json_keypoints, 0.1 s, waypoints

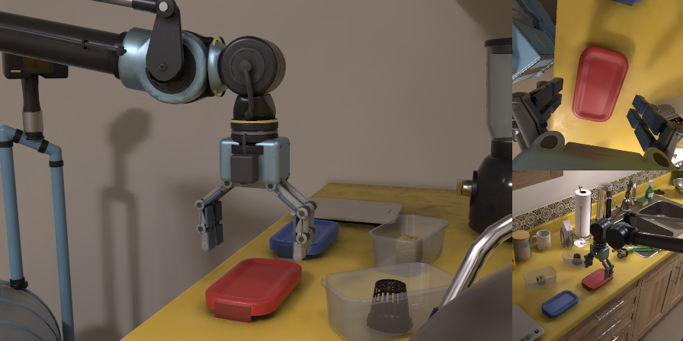R 579 439 65, 0 0 -100, 71 70 0, 120. Camera 1248 146 304, -90 40 -17, 40 91 -1
{"arm": {"points": [579.3, 438.5, 184.9, 529.4, 389.6, 64.9, 628.6, 488.1, 64.9]}}

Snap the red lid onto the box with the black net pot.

{"arm": {"points": [579.9, 438.6, 186.3, 529.9, 389.7, 66.4, 629.1, 488.3, 66.3]}}
